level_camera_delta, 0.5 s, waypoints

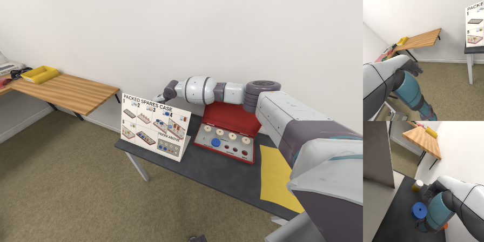R -158 641 672, 1 100 -1, -83 1 55, 62, tips 21 17 153, 30 100 155, 6 100 154. L -635 374 22, 0 100 0, 38 0 -93, 119, tips 21 13 152, 30 -130 154, 6 -130 154. Base. Head -22 48. Camera 1487, 0 74 67, 100 0 0

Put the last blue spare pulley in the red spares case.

R493530499501501500499t500499500i500500500m500500500 L500500500500500500500 B500500500 E500500
